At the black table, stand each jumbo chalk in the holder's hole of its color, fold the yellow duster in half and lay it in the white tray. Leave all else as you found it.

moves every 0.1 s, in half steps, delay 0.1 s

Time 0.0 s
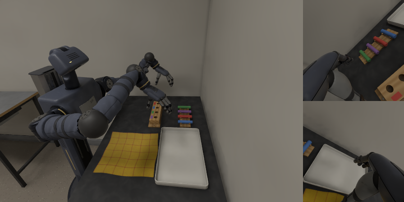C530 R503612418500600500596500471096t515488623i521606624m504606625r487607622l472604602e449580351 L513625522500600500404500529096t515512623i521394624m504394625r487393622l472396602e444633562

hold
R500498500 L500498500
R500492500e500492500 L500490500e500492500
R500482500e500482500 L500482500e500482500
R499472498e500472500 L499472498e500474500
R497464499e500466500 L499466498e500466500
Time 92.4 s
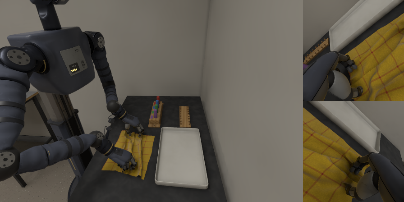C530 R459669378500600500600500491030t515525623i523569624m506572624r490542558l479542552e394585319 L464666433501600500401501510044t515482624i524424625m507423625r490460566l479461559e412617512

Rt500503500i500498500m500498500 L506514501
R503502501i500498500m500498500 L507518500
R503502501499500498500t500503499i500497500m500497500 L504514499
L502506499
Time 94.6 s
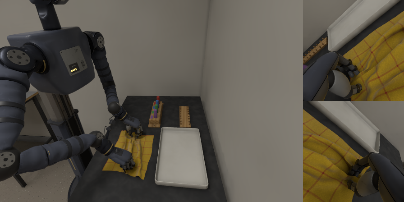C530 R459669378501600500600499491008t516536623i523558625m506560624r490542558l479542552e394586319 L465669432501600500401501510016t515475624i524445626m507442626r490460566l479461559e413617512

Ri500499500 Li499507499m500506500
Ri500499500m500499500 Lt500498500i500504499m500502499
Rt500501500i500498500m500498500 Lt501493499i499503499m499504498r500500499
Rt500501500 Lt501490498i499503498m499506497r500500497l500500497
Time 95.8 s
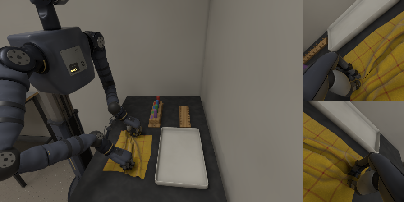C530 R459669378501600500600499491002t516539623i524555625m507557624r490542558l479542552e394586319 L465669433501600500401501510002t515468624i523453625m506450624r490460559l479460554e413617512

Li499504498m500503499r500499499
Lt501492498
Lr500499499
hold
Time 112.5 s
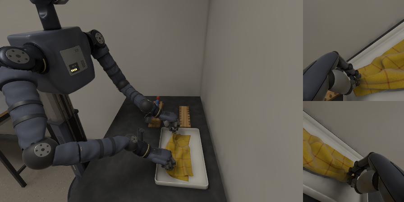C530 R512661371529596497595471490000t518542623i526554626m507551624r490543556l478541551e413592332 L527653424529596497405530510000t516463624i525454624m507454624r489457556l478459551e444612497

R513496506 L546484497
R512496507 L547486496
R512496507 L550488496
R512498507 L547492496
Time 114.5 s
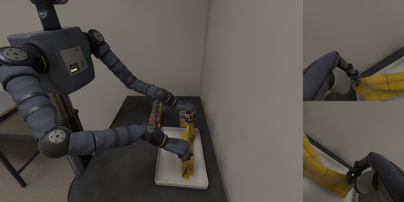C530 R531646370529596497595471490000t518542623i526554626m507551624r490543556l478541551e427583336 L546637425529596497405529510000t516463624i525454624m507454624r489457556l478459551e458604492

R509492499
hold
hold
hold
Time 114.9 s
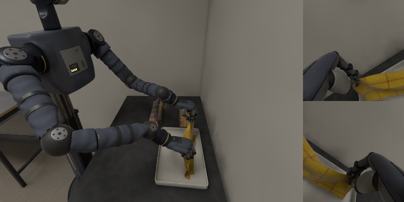C530 R532645370529596496595471490000t518542623i526554626m507551624r490543556l478541551e428582336 L547636425529596497405529510000t516463624i525454624m507454624r489457556l478459551e459604492

hold
hold
hold
hold
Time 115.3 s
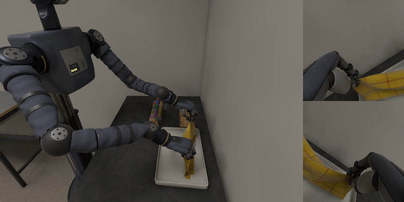C530 R532645370529596496595471490000t518542623i526554626m507551624r490543556l478541551e428582336 L547636425529596497405529510000t516463624i525454624m507454624r489457556l478459551e459604492

hold
hold
hold
hold
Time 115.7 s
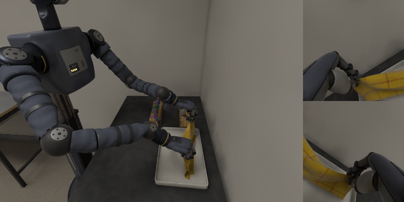C530 R532645370529596496595471490000t518542623i526554626m507551624r490543556l478541551e428582336 L547636425529596497405529510000t516463624i525454624m507454624r489457556l478459551e459604492

hold
hold
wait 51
R497502502 L498506501
R492506503 L498516501
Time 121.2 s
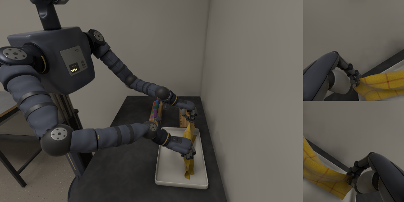C530 R532645371529596496595471490000t518542623i526554626m507551624r490543556l478541551e428582336 L547637425529596497405529510000t516463624i525454624m507454624r489457556l478459551e459604492

R489508502 L498520501e501500504
R487510502 L497520499
R487510502 L497520499
R485512503 L496524501
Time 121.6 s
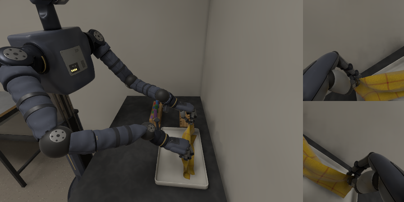C530 R529647371529596496595471490000t518542623i526554626m507551624r490543556l478541551e426584335 L546641425529596497405529510000t516463624i525454624m507454624r489457556l478459551e458605493

R482512502e491502494 L493524500
R478516503 L488524500
R476516504 L484524501
R474520505 L479526501
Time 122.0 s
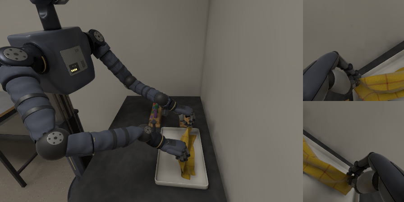C530 R525650372529596497595471490000t518542623i526554626m507551624r490543556l478541551e423585334 L544646425529596497405529510000t516463624i525454624m507454624r489457556l478459551e456606493

R473520503 L477528501
R472520501 L477526501
R475520502 L477528501
R475522502 L478526500
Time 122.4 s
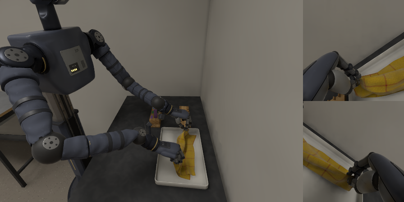C530 R520655372529596496595471490000t518542623i526554626m507551624r490543556l478541551e419588334 L539652425529596497405530510000t516463624i525454624m507454624r489457556l478459551e452609493

R476522504 L478528500
R478524503 L481528500
R479522501 L481526500
R479522501 L484524501
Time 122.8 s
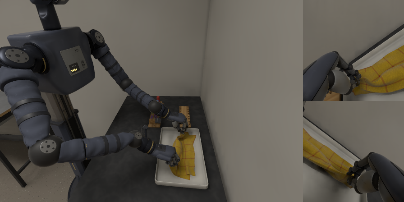C530 R515660373529596496595471490000t518542623i526554626m507551624r490543556l478541551e415591334 L535658425529596497405529510000t516463624i525454624m507454624r489457556l478459551e448610494

R484518501 L487522499
R484518501 L489522498
R486516500e494504499 L490522499
R486518500 L492520498
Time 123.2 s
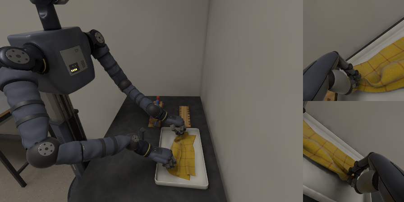C530 R511663373529596496595471490000t518542623i526554626m507551624r490543556l478541551e413593334 L533663425529596497405529510000t516463624i525454624m507454624r489457556l478459551e446612493

R488516500 L493518497
R489514502 L494516499
R496508501
hold
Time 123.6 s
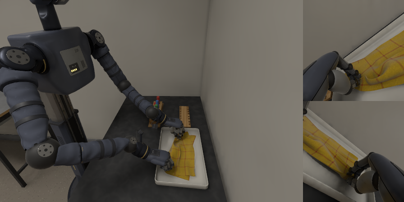C530 R509666373529596496595471490000t518542623i526554626m507551624r490543556l478541551e412594334 L531666425529596497405530511000t516463624i525454624m507454624r489457556l478459551e445612492

L501504502
hold
hold
R503500501t501524489 L503502501t503474489i494511495m498511494
R504498499t499514494i496493497m499498498r500499502l500500501 L507502500t501484493i497503498m499502497r500500502l501500501
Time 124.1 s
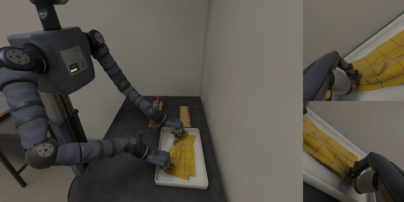C530 R510666373529596497595471490000t518542623i526554626m507551624r490543556l478541551e412594335 L532666425529596497405530511000t516463624i525454624m506454624r489457556l478459551e445612492

R507498500t498495499i499506499m500510500r500499503l501498506 L509500499t500501499i499488501m500487500r500501504l501502506
R509498499t497484501i499514500m500517502r500498508l501498507 L507500500t499511501i499478502m500482501r501502508l501502507
R509498499t498480502i499515500m500518502r500498507 L507498500t499515502i500480501m500478502r500501504
R506496498t499485502l500500504 L507496500t499515501i499485499m500486501r500500502l500500504
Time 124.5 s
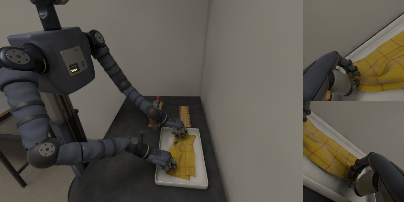C530 R511666373529596497595471490021t515530624i524566625m506566625r490541563l479539558e413594335 L533666425529596497405529510020t515471624i524436626m506437625r490459563l479461558e446612491

R504494499t500494500i499504500m500503500l500500502 L506492498t500509500i499494499m500494500r500500502l500500502
R504490499t500499500r500500502 L503490498m500499500e510494505
R504482499 L502482499t500501500e510494508
R506474498 L501474502t500498500r500500501
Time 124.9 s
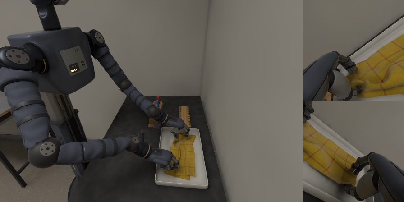C530 R512663372529596496595471490031t515524624i523570625m506569625r490540566l479539560e414593334 L534663425529596497405529510034t515479624i524430625m506430625r490459565l478461560e448611492

R513466498t500501500 L499466503t500497500r500501501
R521462499 L498464504
R525468498 L499468506
R523476499 L499476506
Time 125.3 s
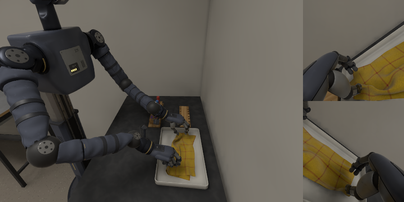C530 R516657372529596496595471490030t515524624i523570625m506569625r490540566l479539560e416590333 L534657425529596497405530510031t515476624i524430625m506430625r490460566l478461560e448610494

R514488500
L498496501
R499500498
hold
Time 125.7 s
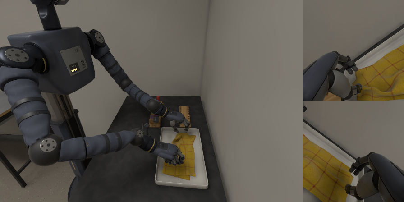C530 R518655372529596496595471490030t515524624i523570625m506569625r490540566l479539560e417589333 L534655426529596497405529510031t515476624i523430625m506430625r490460566l478461560e448610495

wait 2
Lt504498501i501496501
Lt528485498i502479501m500486504r500501504l501500501
Lt547465485i503455493m500459502r498492534l500499516
Lt547447468i502437475m499440493r493450554l492478540
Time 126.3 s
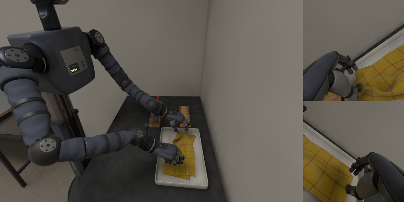C530 R518655372529596496595471490030t515524624i523570625m506569625r490540566l479539560e417589333 L534655426529596497405529510035t532469625i525417626m506422628r490461568l479461561e448610495

Lt521440457i501451474m498434475r492406533l482437537
Lt494451462i500476483m498457476r491405497l481423511
Li500491492m499480483r499442477l486442489
Lt490491495i499500501m500496496r501484489l495477487
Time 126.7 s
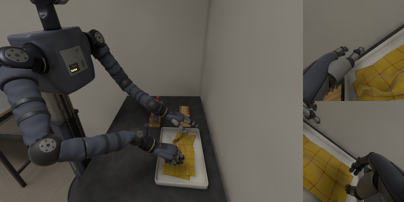C530 R518655372529596496595471490030t515524624i523570625m506569625r490540566l479539560e417589333 L534655426529596497405529510032t564403578i527361602m505351607r481366607l461394598e448610495

Lt498506505i493521517m499520513r502504504
Lt495521512i490555528m499568520r503545521l502519511
Lt485534511i493579522m501599489r506587501l513560507
Lt472543502i498570506m502580458r507589464l518573482
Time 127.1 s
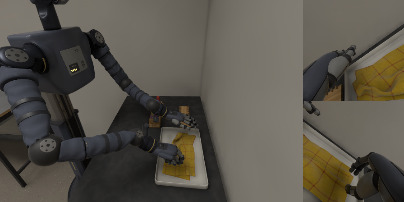C530 R518655372529596496595471490030t515524624i523570625m506569625r490540566l479539560e417589333 L534655426529596497405529510000t554410585i518395624m503395625r484386617l460394598e448610495

Lt472538496i500542497m504540452r505554447l514555458
Lt479526493m502509474l509520463
Lt491511497m500502491l503503483
Lt492507497i499494501r500500496l501500495
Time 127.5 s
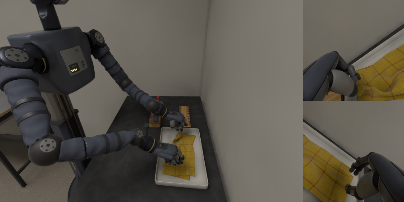C530 R518655372529596496595471490030t515524624i523570625m506569625r490540566l479539560e417589333 L534655426529596497405529510000t530449586i518458622m506456576r490460568l477461562e448610495

Rt504502500i501504500m500501500 Lt493506498i499493501
Rt527513498i502523500m500514504r500499504l500500501 Lt494505496i498493501
Rt547534486i503549491m500541502r498509534l499500516 Lt494506497i498491503
Rt547552469i502558480m499560493r493551553l492521540 Lt495504496
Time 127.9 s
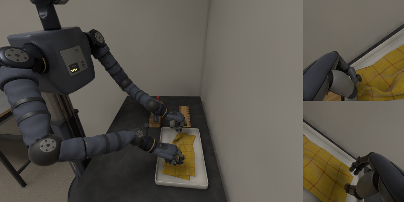C530 R518655372529596496595471490035t532531624i525584626m506578628r490539569l479539561e417589333 L534655426529596497405529510000t529453585i518457623m506457574r490460566l478461560e448610495

Rt522560457i501545476m498566475r493595532l482564536 Lt495504497
Rt495549462i500526480r495589502l481579510
Rt487529477i500512488r499552482l487561486 Lt499501498
Rt493509493i499502499m499504496r500515489l497522488 Lt498500498i499498500
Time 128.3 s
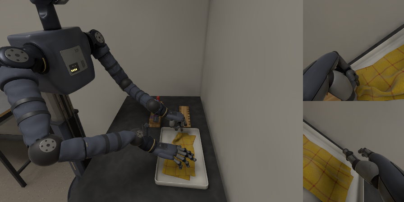C530 R518655372529596497595471490031t562600576i526641600m505651605r483636607l460614593e417589333 L534655426529596497405529510000t524458582i517452624m506457574r490460566l478461560e448610495

Rt498494505i494479518m499478515r500495503l500506495 Lt498499498i499499500
Rt493478513i491444530m499428518r502456516l502481512 Lt498499499
Rt482465512i492419522m501400484r505413497l511440510
Rt470456501i497430508m503420455r506415460l517423482 Li499498501
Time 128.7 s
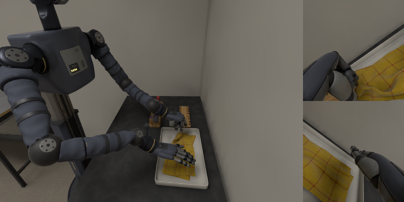C530 R518655372529596496595471490000t555588586i519606624m503602626r484610618l461608597e417589333 L534655426529596497405529510000t522457581i518455624m506457574r490460566l478461560e448610495

Rt470462494i500459497m502464454r505449447l515443461 Lt499499500i500498501
Rt480476495i501485497l509479462
Rt491492496m500499493l503498482
Rt497498498i500497499m500500497r500500497l500500494
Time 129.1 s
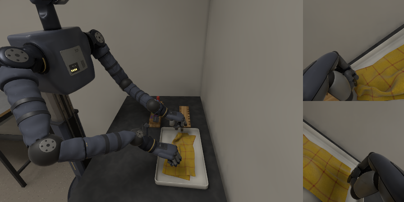C530 R518655372529596496595471490000t523546583i517550625m506543576r490540567l477539562e417589333 L534655426529596497405529510000t521456581i518452624m506457574r490460566l478461560e448610495

Rt498498499l500500498 L505502504503500501500
Rt499498499 L512504511510500501500
Rt499499499 L523506521518500498500
L532510531527500497500
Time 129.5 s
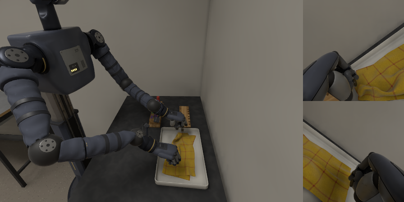C530 R518655372529596496595471490000t521544581i517548625m506544574r490540566l477539560e417589333 L535656427529596502405529512000t521456581i518452624m506457574r490460566l478461560e450609494

L535516535529500498500
L531524530527500497500
L521532522519500497500
L512536511511500498500
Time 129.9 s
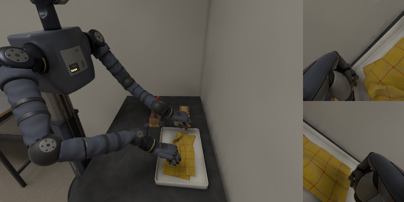C530 R518655372529596496595471490000t521544581i517548625m506544574r490540566l477539560e417589333 L542660435531593520406528517000t521456581i518452624m506457574r490460566l478461560e454607491

L505534504
L500526500
L500520500
L498514501
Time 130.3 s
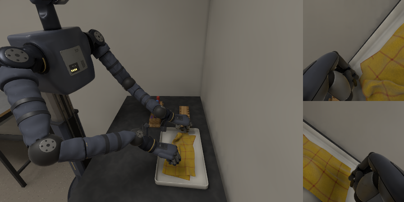C530 R518655372529596496595471490000t521544581i517548625m506544574r490540566l477539560e417589333 L543666436532592523406528518000t521456581i518452624m506457574r490460566l478461560e454607489

L500508500
L500506500
hold
hold
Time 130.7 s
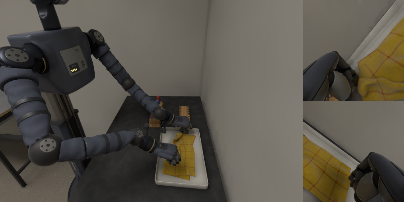C530 R518655372529596496595471490000t521544581i517548625m506544574r490540566l477539560e417589333 L543668436532592523406528518000t521456581i518453624m506457574r490460566l478461560e454607488

hold
L500502500i499499500
hold
L500502500
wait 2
L503502501i499497501
L509502499
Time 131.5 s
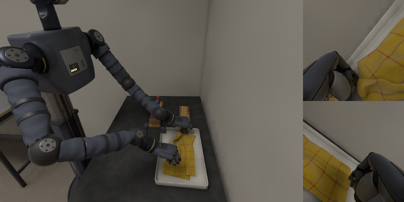C530 R518655372529596496595471490000t521544581i517548625m506544574r490540566l477539560e417589333 L544668436532592523406528518000t521456581i517454624m506457574r490460566l478461560e454607488

L516502499
L522502497i499497501
L524502496
L525502498
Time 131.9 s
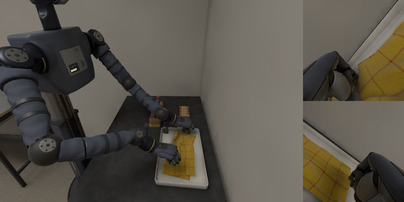C530 R518655372529596496595471490000t521544581i517548625m506544574r490540566l477539560e417589333 L548668435532592523406528518000t521456581i517451625m506457574r490460566l478461560e457605485

L525502498
L525502498
L525502498i499500500
L522502497
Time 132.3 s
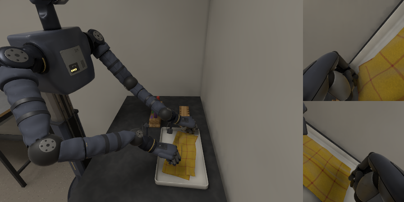C530 R518655372529596496595471490000t521544581i517548625m506544574r490540566l477539560e417589333 L553668435532592523406528518000t521456581i517451625m506457574r490460566l478461560e460603481

L518502498i500501500
L512502500
hold
hold
